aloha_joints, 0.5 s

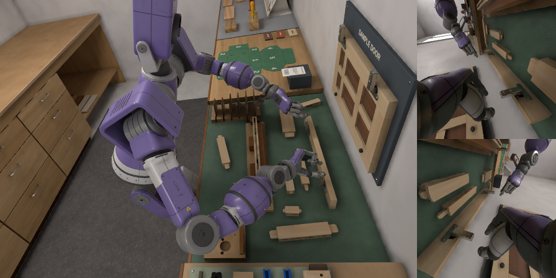R joints 48 46 -54 108 18 -19 -42, 543 -96 124, 90 -1 -43, 1 100 0, 19, tips 16 22 124, 15 70 125, 6 43 72, -10 40 64. L joints 36 58 -37 104 98 -13 -117, 539 213 130, 90 -2 -43, 0 100 -4, 20, tips 15 -23 124, 15 -71 126, 6 -44 70, -10 -41 63. Torso joints 469. Base. Camera 352 -750 908, -18 72 -67, 98 8 -19
[0.623, 1.016, -0.650, 1.815, 1.702, -0.222, -2.040, 0.20, 0.015, -0.023, 0.124, 0.015, -0.071, 0.126, 0.006, -0.044, 0.070, -0.010, -0.041, 0.063, 0.837, 0.811, -0.950, 1.890, 0.314, -0.336, -0.733, 0.20, 0.016, 0.022, 0.124, 0.015, 0.070, 0.125, 0.006, 0.043, 0.072, -0.010, 0.040, 0.064, 0.469, 0.000, 0.000, 0.000]

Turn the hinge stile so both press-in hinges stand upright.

[1.027, 1.127, -0.731, 1.724, 1.682, -0.731, -1.440, 0.20, 0.015, -0.023, 0.125, 0.015, -0.071, 0.126, 0.006, -0.044, 0.074, -0.010, -0.040, 0.066, 1.034, 0.646, -0.920, 1.928, 0.508, -0.850, -0.473, 0.20, 0.016, 0.023, 0.124, 0.015, 0.070, 0.125, 0.006, 0.044, 0.074, -0.010, 0.040, 0.065, 0.469, 0.000, 0.000, 0.000]
